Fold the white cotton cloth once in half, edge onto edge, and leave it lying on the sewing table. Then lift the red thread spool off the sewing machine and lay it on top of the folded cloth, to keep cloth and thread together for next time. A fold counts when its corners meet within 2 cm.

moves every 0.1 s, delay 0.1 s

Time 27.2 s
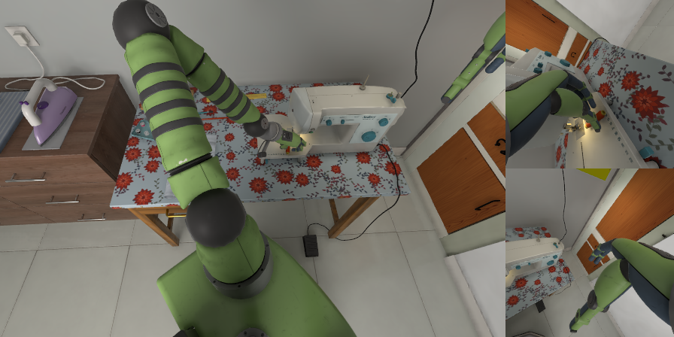C559 R589569333500600500579500562118t515472641i523610644m506610644e565524221 L532692390511590541401506513030t515482647i523437644m506437644e443568368

L501507501e496513506
L500505501e496510504
Le497506502
hold
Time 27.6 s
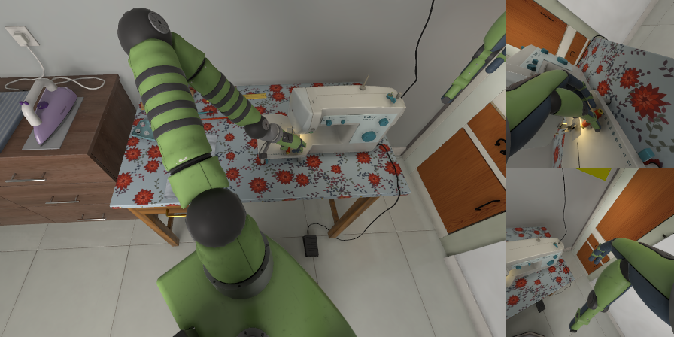C559 R589569333500600500579500562118t515472641i523610644m506610644e565524221 L533696391511590541401506513030t515482647i523437644m506437644e442572371

L500499499
Lt500497500i500502500m500503500
Lt500495500i500505500m500505500
Lm500505500
Lt500495500i500505500m500505500
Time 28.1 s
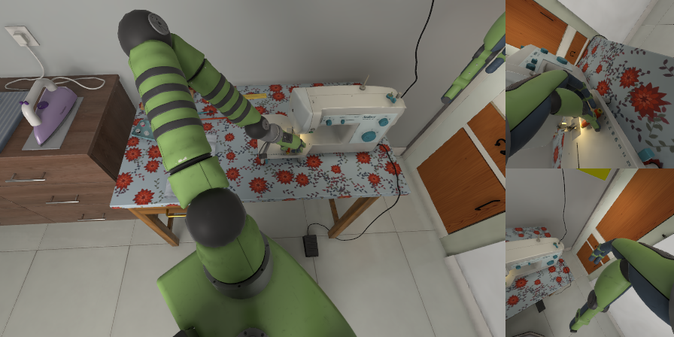C559 R589569333500600500579500562118t515472641i523610644m506610644e565524221 L533696392511590541401506513026t515480647i523439644m506439644e441573371

Lt500495500i500505500m500505500
Lt500495500i500505500m500505500
Lt500495500i500505500m500505500
Lt500500499i501500500m500505500
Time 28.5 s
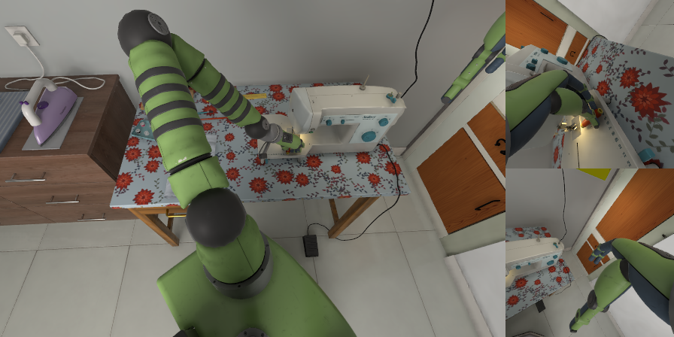C559 R589569333500600500579500562118t515472641i523610644m506610644e565524221 L533696392511590541401506513014t515474647i523445644m506446644e441573371

Lt500501500m500502500
Lt500496500i500503499m500501499
Lt500493500i499505498
hold
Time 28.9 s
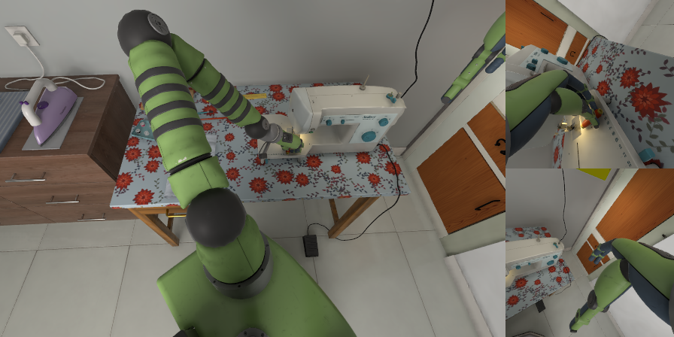C559 R589569333500600500579500562118t515472641i523610644m506610644e565524221 L533696392511590541401506513013t515474646i523445644m506448644e441573371

Lt501493500m500502499
Lt501492500i499505499m500503499
Lt501491500
Lt501490500i499506498
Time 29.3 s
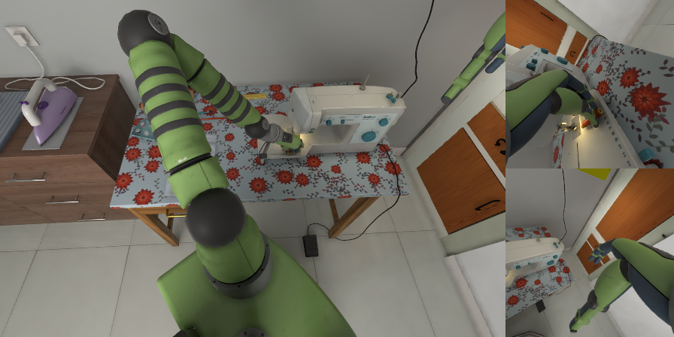C559 R589569333500600500579500562118t515472641i523610644m506610644e565524221 L533696392511590541401506513011t515473646i523446643m506448644e441573371

hold
hold
L500499499
L499497498
L499494497
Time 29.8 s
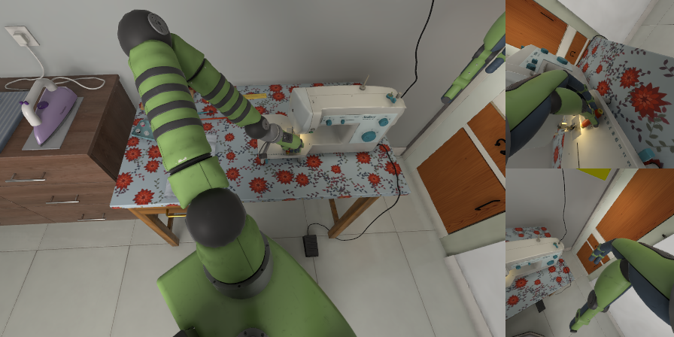C559 R589569333500600500579500562118t515472641i523610644m506610644e565524221 L533696392511590541401506512010t514472646i523447644m507448644e441573371

L497488495t502493500i499504498
L495483494
L490479493
L486479493t501493500
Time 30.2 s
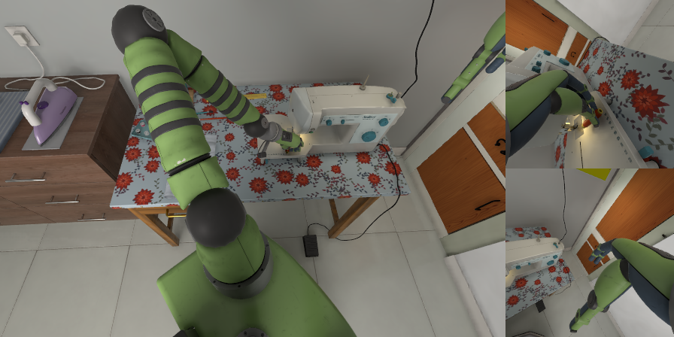C559 R589568333500600500579500562118t515472641i523610644m506610644e565524221 L532692390511590541401506513010t515473646i523446644m507448644e440570369

L486482493
L489487494
L494492497
hold
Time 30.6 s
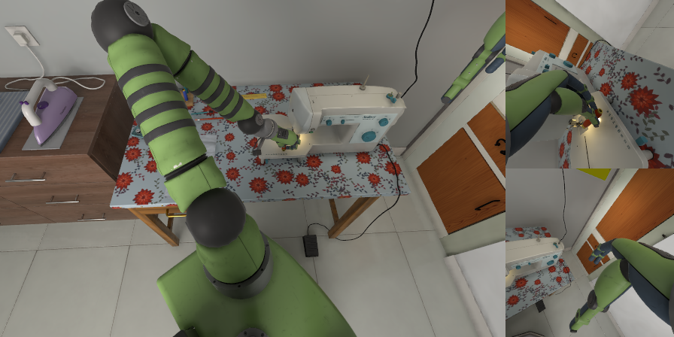C559 R589568333500600500579500562118t515472641i523610644m506610644e565524221 L528687389511590541401506513010t515473646i523446643m507448644e436564363

hold
hold
L494498499
L486496499
L473494500
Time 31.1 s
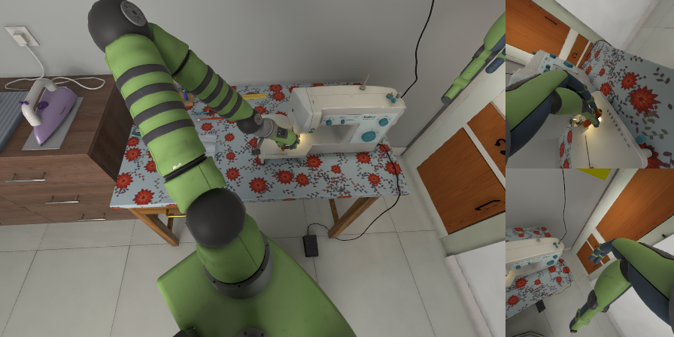C559 R589569333500600500579500562118t515472641i523610644m506610644e565524221 L527686389511590541401506513010t515473646i523446643m507448644e435564361

L461492500
L452491500
L447491500
L443491500
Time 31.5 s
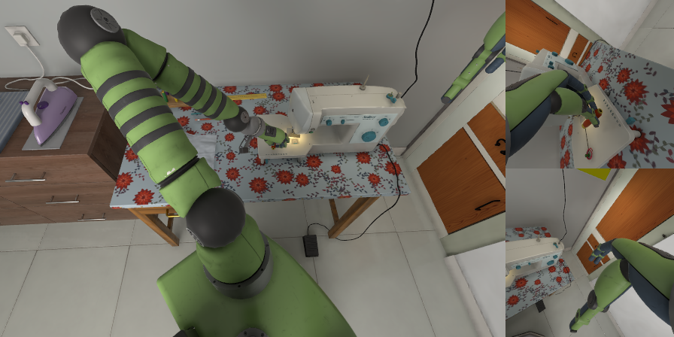C559 R589569333500600500579500562118t515472641i523610644m506610644e565524221 L515684389511590541401506513010t515473646i523446643m507448644e423564353

L440492500501499500500
L436494499
L434497498502498500500
L433500497502498500500
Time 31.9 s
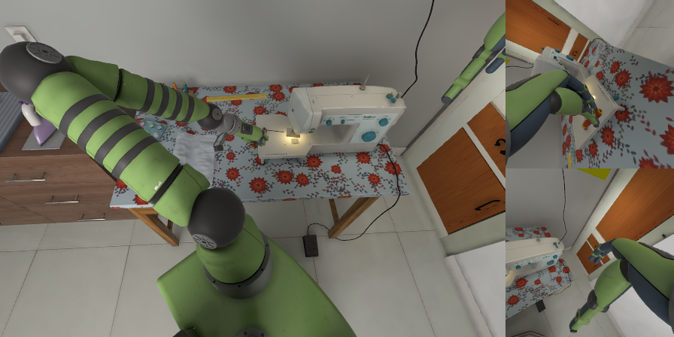C559 R589568333500600500579500562118t515472641i523610644m506610644e565524221 L495681389511590542401506512010t515473646i523446643m507448644e403570333

L434503496502497500500
L434508495
L436513493501498501500
L438519492501498501500
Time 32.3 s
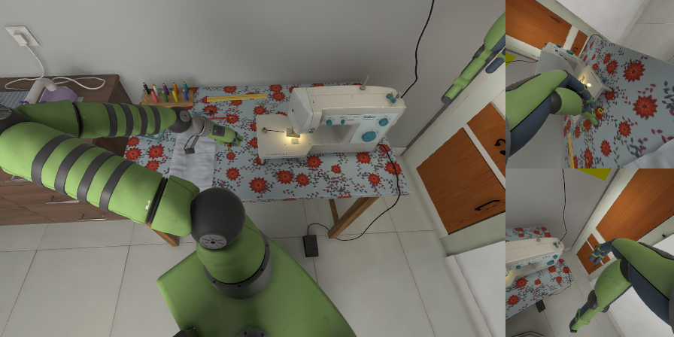C559 R589568333500600500579500562118t515472641i523610644m506610644e565524221 L472682389510589544401507510010t515473646i523446643m507448644e388582310

L442526491501498500500e485534456
L447533490501498500500t500493500i500504499e488537463
L454539490501498500500e490537470
L463542490
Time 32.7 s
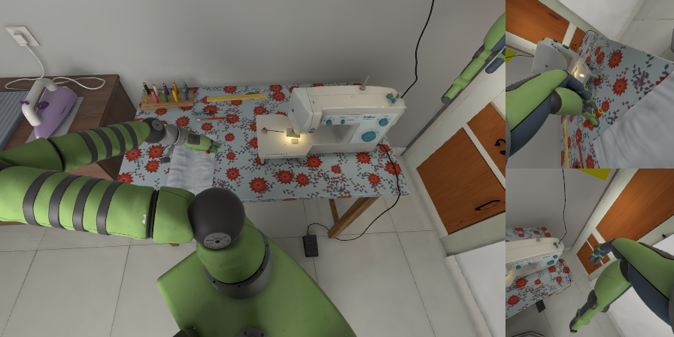C558 R592566335500600500578500562118t515472641i523610644m506610644e569521222 L456687387509589545400506507010t515473646i523446643m507448644e385593293

L473541490i499504499
L481536491
L489530493
L494523495
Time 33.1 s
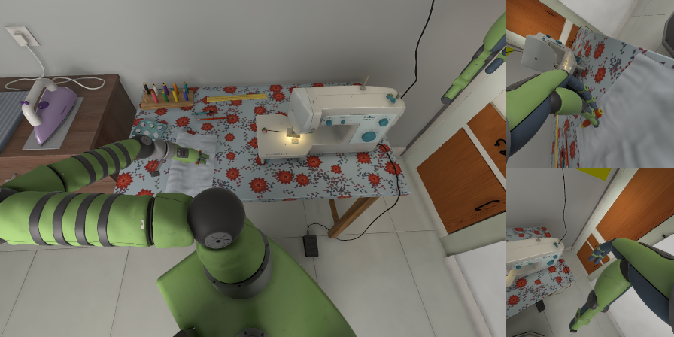C558 R592566335500600500578500562118t515472641i523610644m506610644e569521222 L443703383509588546400507506010t515473646i523446644m507448644e383606287

L497516498
L499510499
L500505500
L501503499
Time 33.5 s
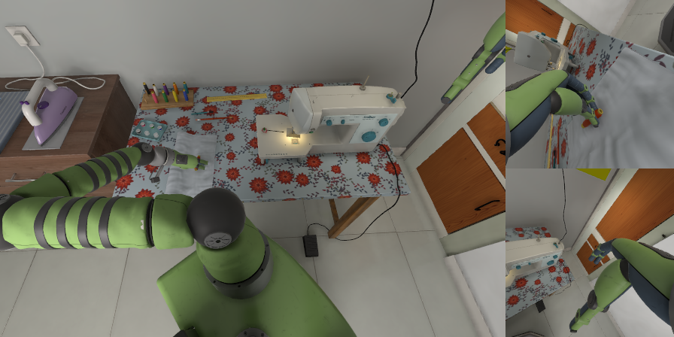C558 R592566335500600500578500562118t515472641i523610644m506610644e569521222 L441710382508588546400506506010t515473646i523446644m507448644e382611286

hold
hold
hold
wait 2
L501499500
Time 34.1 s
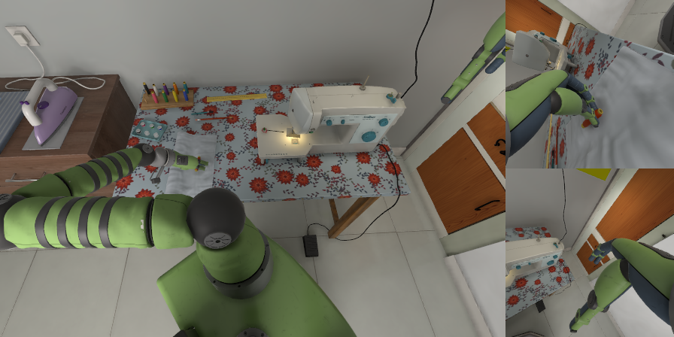C558 R592566335500600500578500562118t515472641i523610644m506610644e569521222 L441711382508588546400506506010t515473646i523446644m507448644e382611287

Lt502493500m499503498
hold
L501499500
hold
hold
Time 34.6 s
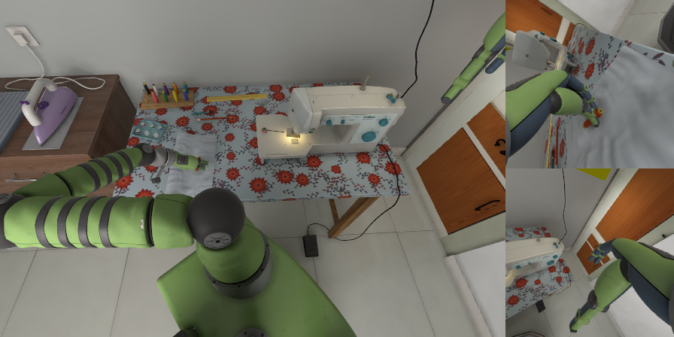C558 R592566335500600500578500562118t515472641i523610644m506610644e569521222 L441711382508588546400506506010t515472646i523446644m506449643e382611287

Lt500497500i499502499m500501500
Lt499500500i500501500m500500501
Lt500501500i500499500m500499500
Lt500502500i500498500m500498500
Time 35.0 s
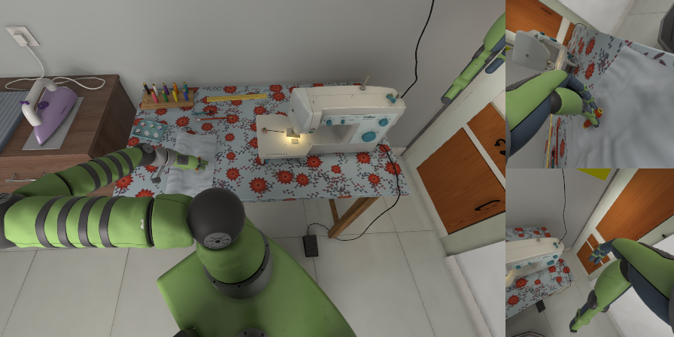C558 R592566335500600500578500562118t515472641i523610644m506610644e569521222 L441711383508588546400506506010t515473646i523446644m506449643e382611287

Lt501502500i500498499m500497499
Lt500503500i500497500m500496500
Lt500506500i500494500m500492500
Lt500505500i500495500
